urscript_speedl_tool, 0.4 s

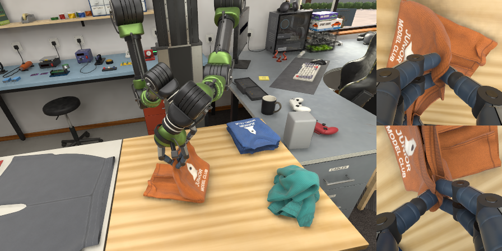R -51 469 629, -2 99 -12, -94 2 33, 0, tips 0 -9 146, 12 4 146, -12 5 148. L -75 469 511, 1 99 13, -99 2 -12, 0, tips 0 5 146, 12 -7 147, -12 -5 148. Base. Camera 632, -4 55 84, 100 7 0

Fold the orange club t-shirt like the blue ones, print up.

speedl(in_tool([-0.001, 0.048, 0.057, 0.04, -0.01, 0.00]), a=5) # right
rq_move(255) # right
set_thumb([0.000, 0.000, 0.000]) # right
set_index([0.000, 0.000, 0.000]) # right
set_middle([0.000, 0.000, 0.000]) # right
speedl(in_tool([-0.008, 0.047, 0.061, 0.05, -0.01, 0.08]), a=5) # left
rq_move(255) # left
set_thumb([0.000, 0.000, 0.000]) # left
set_index([0.000, 0.000, 0.000]) # left
set_middle([0.000, 0.000, 0.000]) # left
set_base([0.000, 0.000, 0.000])
